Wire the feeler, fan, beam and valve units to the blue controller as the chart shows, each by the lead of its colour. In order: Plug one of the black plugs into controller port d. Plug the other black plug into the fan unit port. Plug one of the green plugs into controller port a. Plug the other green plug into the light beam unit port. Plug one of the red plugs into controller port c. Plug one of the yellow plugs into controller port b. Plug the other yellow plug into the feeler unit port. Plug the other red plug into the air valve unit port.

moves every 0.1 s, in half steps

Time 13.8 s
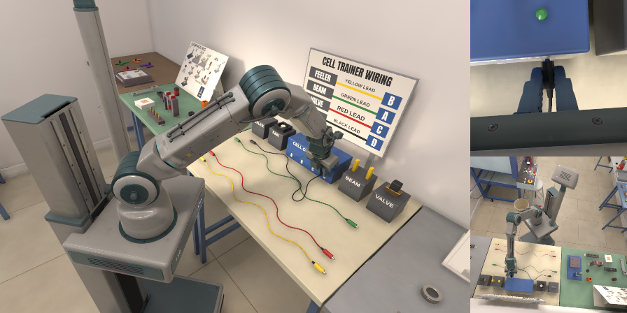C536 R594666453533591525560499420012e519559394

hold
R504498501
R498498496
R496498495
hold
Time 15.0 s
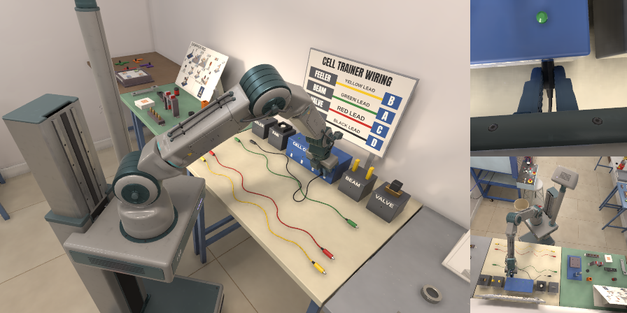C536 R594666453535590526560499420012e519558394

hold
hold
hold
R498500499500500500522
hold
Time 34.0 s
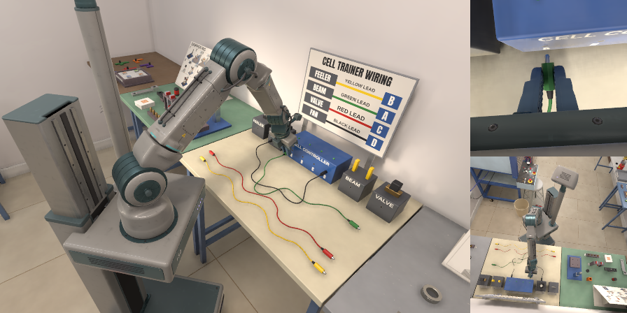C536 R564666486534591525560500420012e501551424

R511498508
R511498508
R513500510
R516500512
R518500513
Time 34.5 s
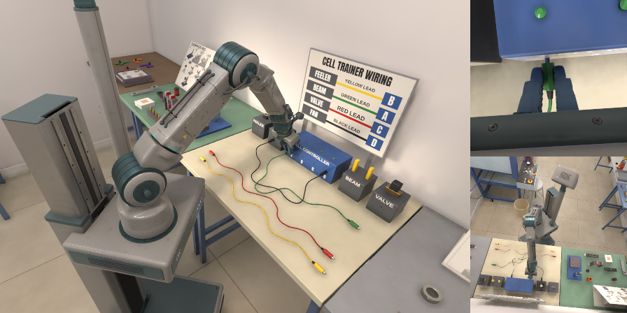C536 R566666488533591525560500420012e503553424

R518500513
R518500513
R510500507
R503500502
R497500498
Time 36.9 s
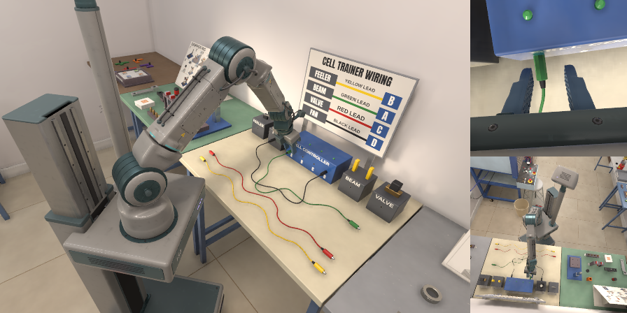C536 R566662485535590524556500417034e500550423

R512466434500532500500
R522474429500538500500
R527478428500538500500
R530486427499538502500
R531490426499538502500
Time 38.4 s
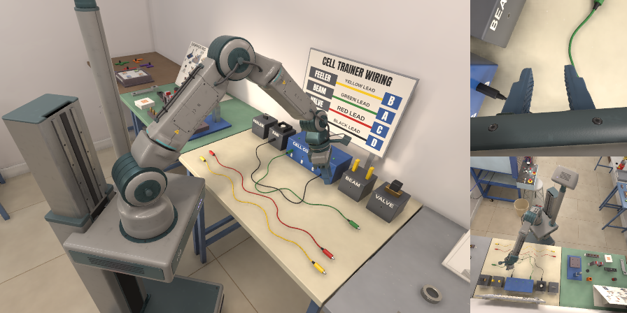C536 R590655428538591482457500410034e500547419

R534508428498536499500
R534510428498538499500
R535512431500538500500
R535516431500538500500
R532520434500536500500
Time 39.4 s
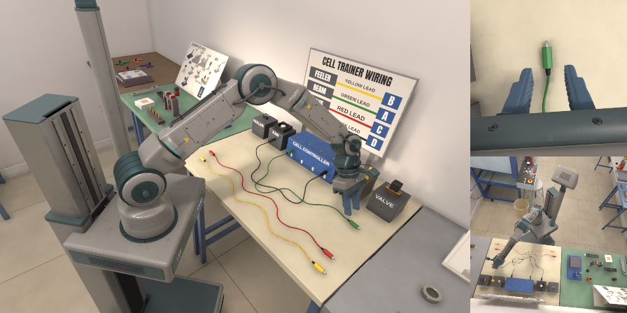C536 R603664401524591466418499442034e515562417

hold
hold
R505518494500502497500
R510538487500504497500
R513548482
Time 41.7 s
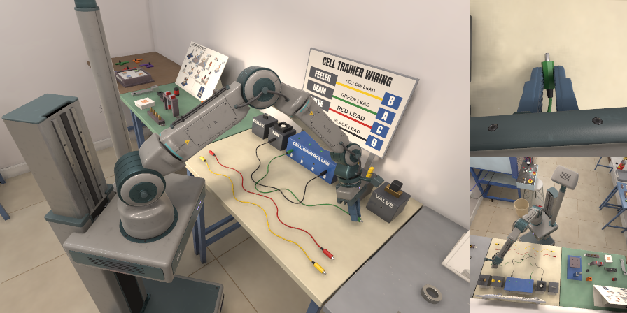C536 R607667398532590471432501427012e516562412

R496470515500462500500
R495472516500462500500
R494474521500460500500
R492476524500460500500
R489480527500462500500
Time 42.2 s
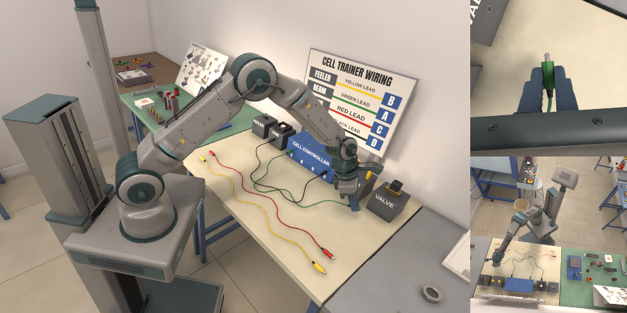C536 R605660403540590484461500408012e512553405

R490484530500462500500
R490488530500462500500
R490492533500462500500
R492496534500460500500
R493500535500460500500
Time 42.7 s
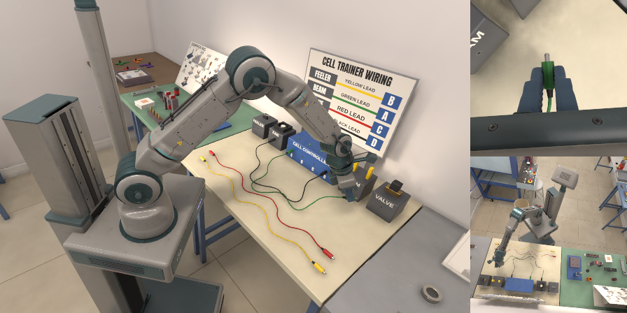C536 R603658412543590498495500400012e510548397

R493504532502462501500
R495508534502462501500
R497512533500462500500
R500514533500460500500e521520456
R504516531500460500500e526526452
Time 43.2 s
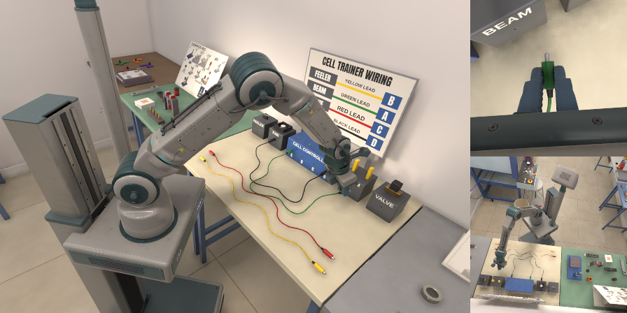C536 R602660421541590513530500404012e514551388

R508518526500462500500e528532453
R509518524500464500500
R509518522500466500500
R511518516500474500500
R512518511502484501500
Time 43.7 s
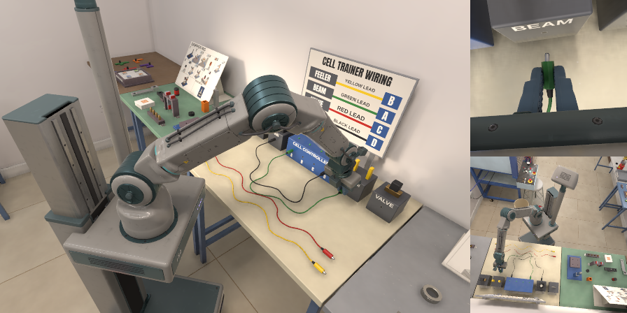C536 R604665426535591524557500418012e520559378

R508510506503492500500
R503502502
hold
hold
R506502505497500500500
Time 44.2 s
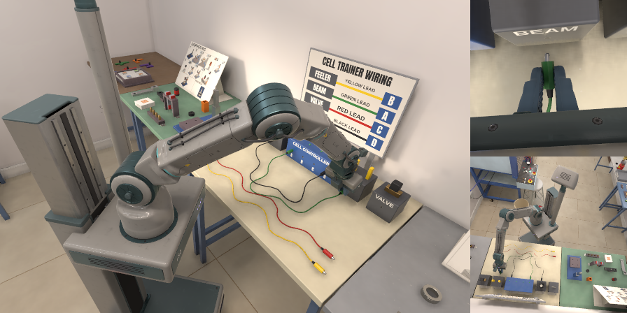C536 R605666427534590526560501420012e522562376

R514500508
R516500509497498500500
R514498508
R511500508
R513500510
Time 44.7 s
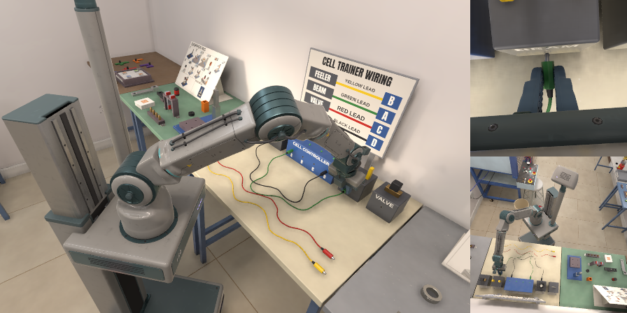C536 R608666429534591525561499420012e524564379

R513500510
R515500514
R516500515
R518500516
hold
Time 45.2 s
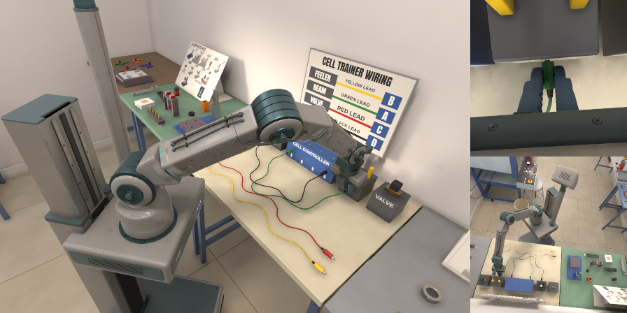C536 R611666431533591524561499420012e525566380

hold
R504500505
R497500500
R496500499
hold
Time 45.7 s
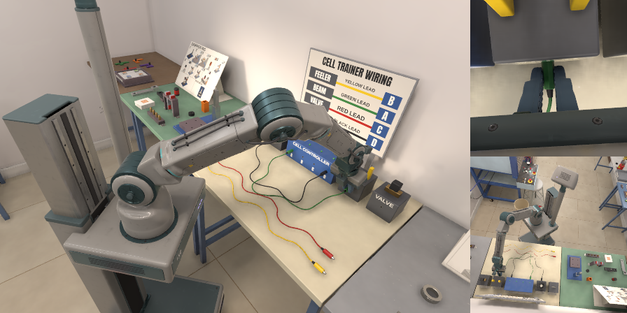C536 R611666431534591525560499420012e525565380

R496500499
hold
R497500500502500501522
hold
hold
hold
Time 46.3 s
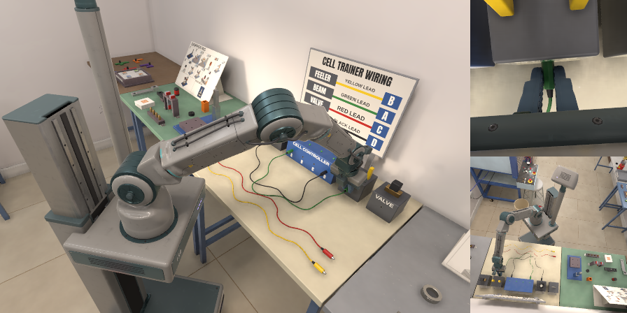C536 R611666431534590525560500420012e525566380

hold
hold
R496496499500498500500
R477478500500494500500
R454460505500486500500
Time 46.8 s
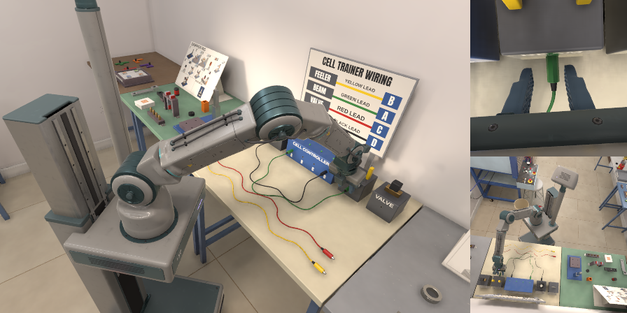C536 R607663431533591526563500422034e524564379

R426456519500476500500
R407466530499466502500
R399476541499462502500
R395480546500462500500
R395486549500462500500
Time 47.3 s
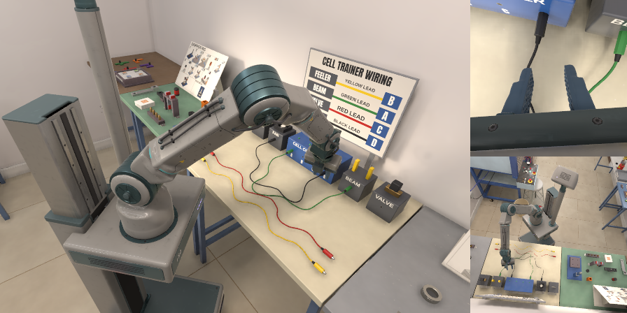C536 R583656440524591535583499444034e514552373

R395490549499462502500
R397494550500462503500
R396494552502462501500
R397496550502462501500e492492494
R396498552499460502500e496494499
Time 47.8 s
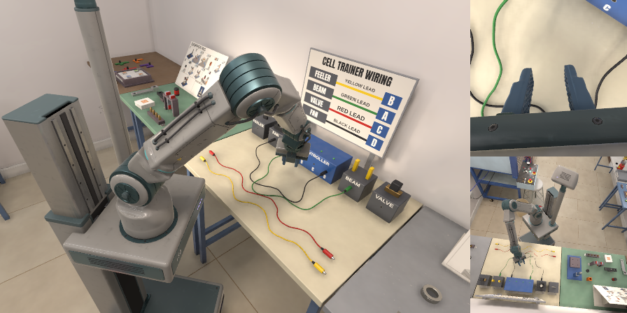C536 R556654453511591541597499475034e509547372

R396500552499462502500e498496506
R396502552499462502500e498496513
R396502552502462501500
R399504551502462501500
R399504551500462500500
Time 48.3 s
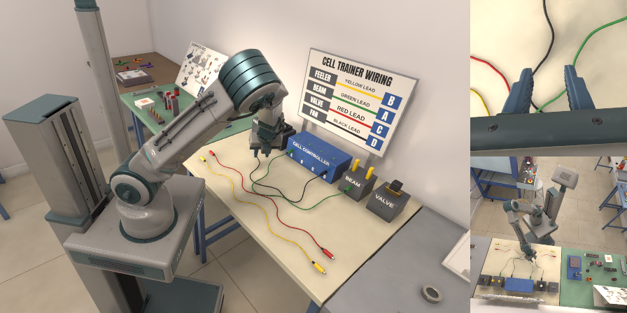C536 R532654465498591542600500505034e509546376

R396506552499462502500
R399506551499462502500
R400508550499462502500
R400510552500462500500
R399514551502462501500
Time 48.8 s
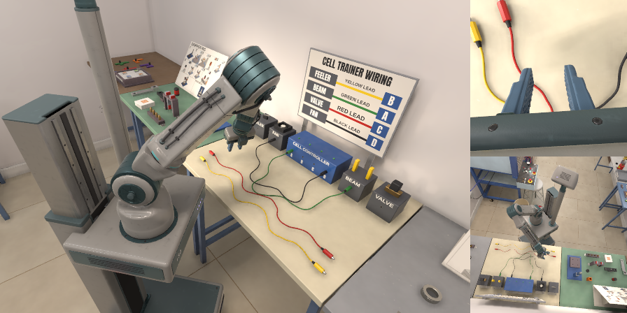C536 R503656480483591538591500542034e510547388

R403520549502464501500
R411524545500466500500
R429528537500472500500
R452530527500480500500
R478520513
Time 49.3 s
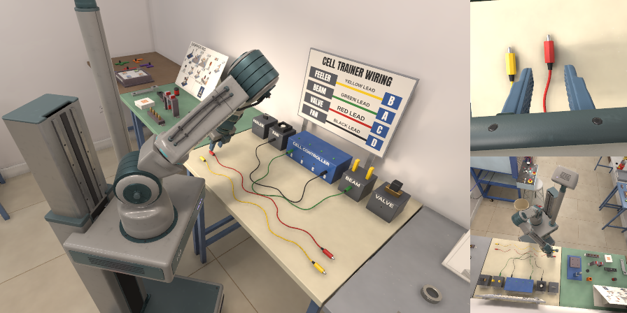C536 R484663490473591532578500563034e513553403

hold
R500500500500500500500
hold
R500502500
R496516509500502500500
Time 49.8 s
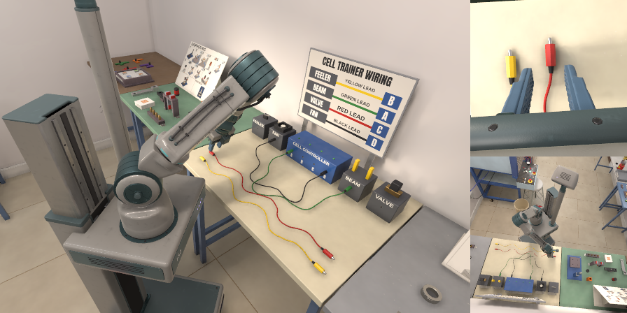C536 R484664490473591532578500563034e513554405

R491534518500504500500
R486544525500506500500
R486542522500506500500
R489532514
R494522508
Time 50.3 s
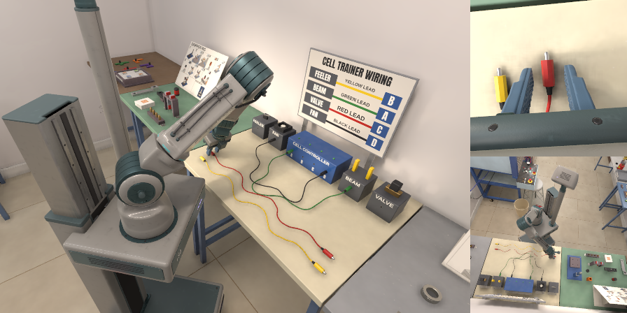C536 R481674495474591533580501560034e511557415

R496512505
hold
hold
R500498500502500501466
hold
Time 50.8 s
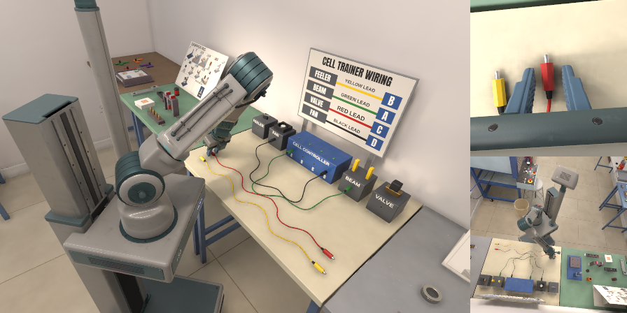C536 R481675496474591534580501560015e511558417

R501500498500500500500
hold
hold
hold
R507478498500506500500
R515456494500514500500
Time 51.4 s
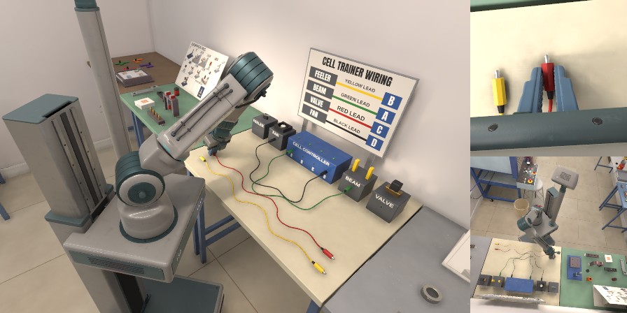C536 R481673495475591534581501559012e511557416

R535446484500524500500
R554450475500530500500
R570460470500536500500
R577468468500538500500
R579476465500538500500
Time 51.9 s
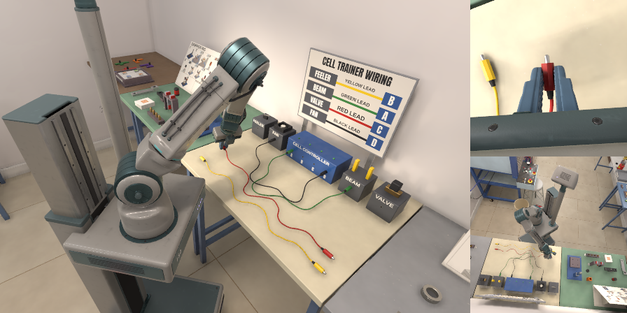C536 R496662489485591539594500535012e506546403

R582482464500538500500
R582486464500536500500
R582488464500536500500
R582490464501538498500
R585492464501538498500
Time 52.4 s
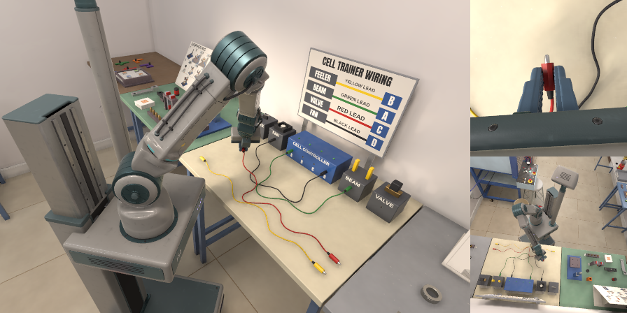C536 R517658480499591542600501502012e503542395

R584494466500538500500
R587496465498538499500
R584498466498538499500
R583500467501538498500
R585502467501538498500
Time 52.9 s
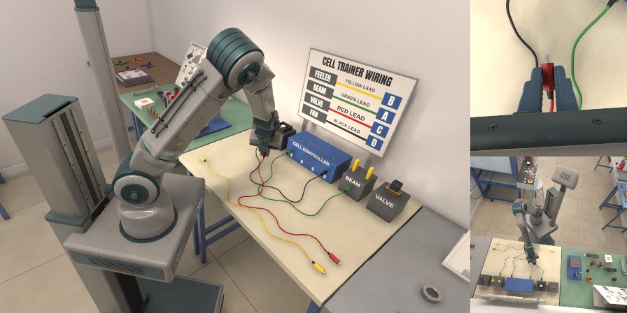C536 R539658471513591540595500468012e502540394

R585502467500538500500
R584504468500536500500
R586508470500536500500
R586512472498538499500
R585514474498538499500
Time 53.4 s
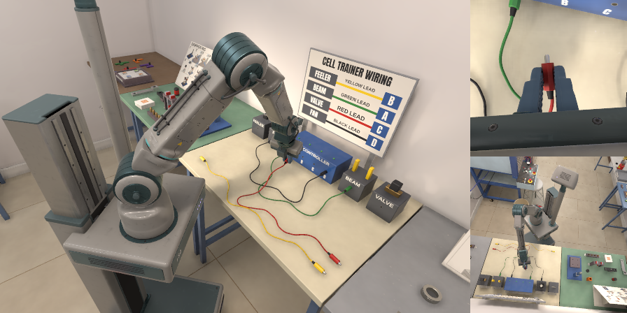C536 R562660463525591533579501439012e504543397

R579518482500536497500
R572522487501532498500
R557524498500524500500
R539524505500516500500
R521514506
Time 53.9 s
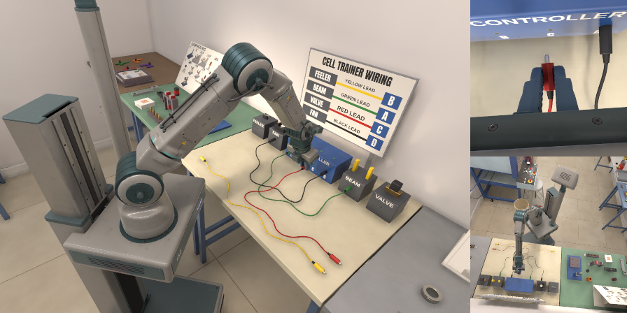C536 R578665461533591526561500421012e509550406

hold
R500500500
hold
R497500500500502500500
hold
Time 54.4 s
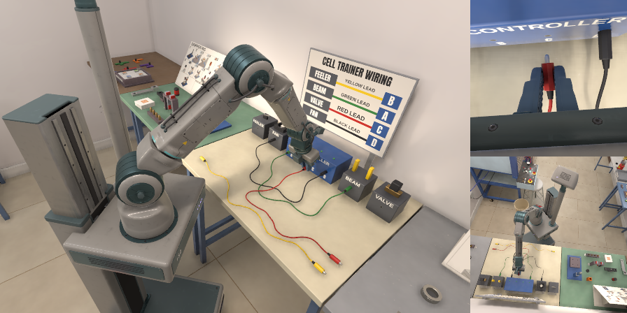C536 R579666461534591526560500420012e509551407

R505498504
R516498505
R521498509
R518498509501500498500
R513498510
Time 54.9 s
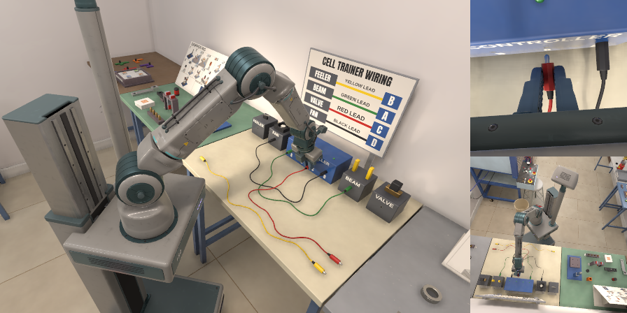C536 R582666463534591526560500420012e511552407

R510500510
R510500510
R513500510
R516498512
R518498513e510510500
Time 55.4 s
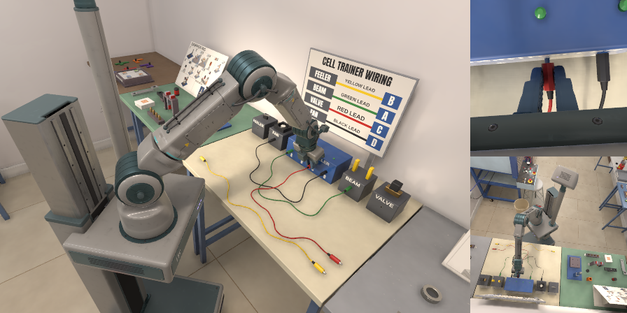C536 R584666464533591525560500420012e512554408

R518498513e508508499
Re504506501
R505498504
R498498499
R495498496
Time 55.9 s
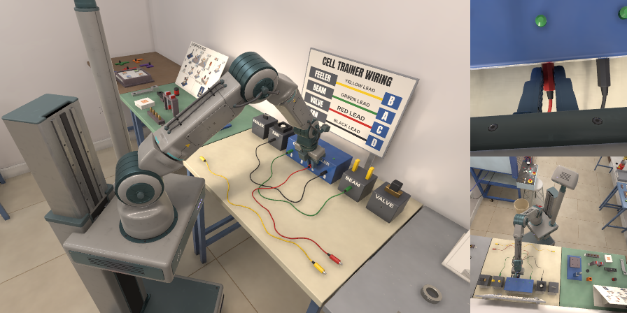C536 R585666465534591525560500420012e513555408

R494498495
hold
hold
R498498499500500500500
hold
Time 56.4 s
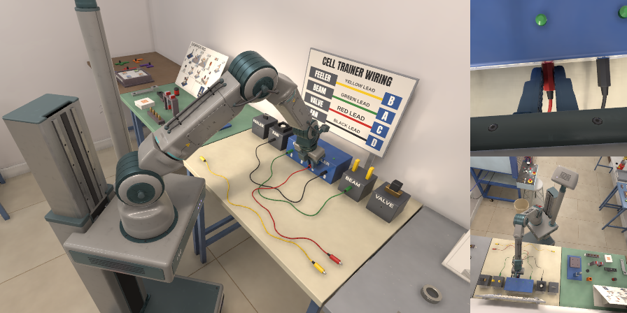C536 R585666465535590526560500420012e513554408

hold
hold
R500500500
hold
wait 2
R500500500500500500522
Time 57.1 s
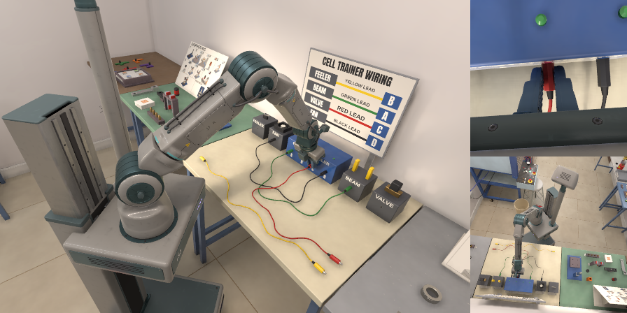C536 R585666465535590526560500420012e513555408

hold
hold
hold
R496494495500502500500
R486476479499508502500
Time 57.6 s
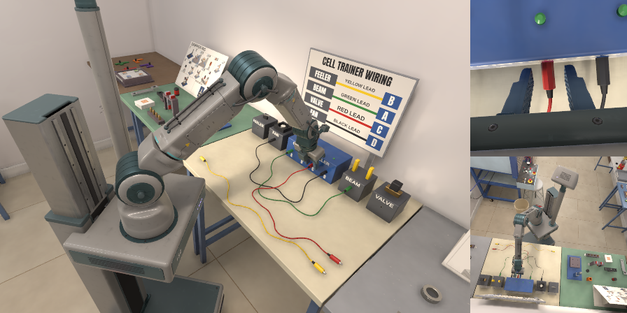C536 R585665464535590526559500419034e512554408

R476458459499516502500
R473456437500526500500
R474464422500534500500
R477474415499538502500
R478480410499540502500
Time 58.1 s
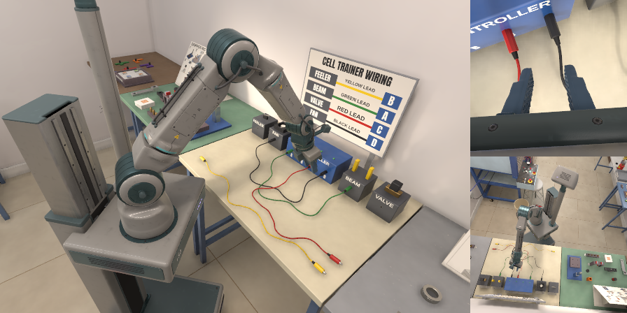C536 R579656446540591515536500407034e500542406

R480486407500540500500
R481490406500540500500
R481492406500540500500
R481494406499540502500
R481498406499540502500
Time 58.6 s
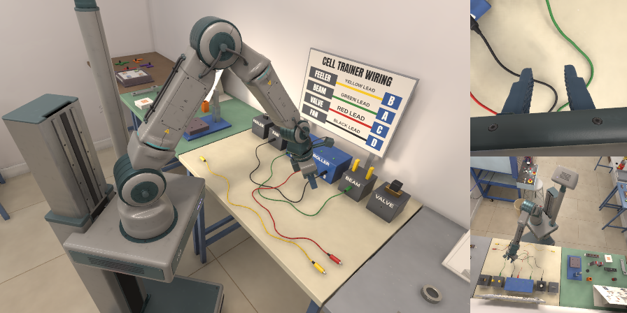C536 R573653422542591500500500400034e491535406

R481500406499538502500
R481502406499538502500
R482502404500540500500
R484502405500540500500
R483504407500540500500
